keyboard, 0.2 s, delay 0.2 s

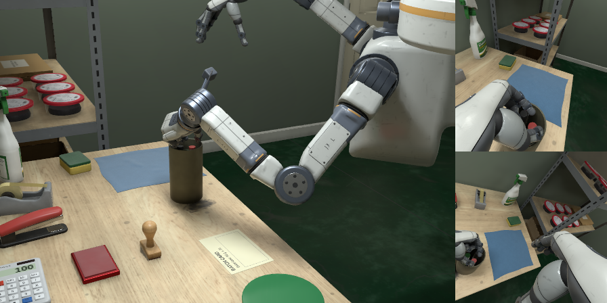R -11 225 1289, 0 100 0, -95 0 32, 96, tips 15 -12 123, 21 106 124, 4 106 125, -13 107 122, -28 104 102. L -88 460 1217, 30 74 60, 91 -3 -42, 12, tips 16 -27 124, 15 -63 125, 7 -45 62, -10 -43 56, -22 -41 51. Camera 624, 1 38 93, 100 -2 0

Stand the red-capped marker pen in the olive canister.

L> d1 r25 s5 z5 thumb -1 6 0 index -1 -6 0 middle -1 -1 4 little 0 1 2
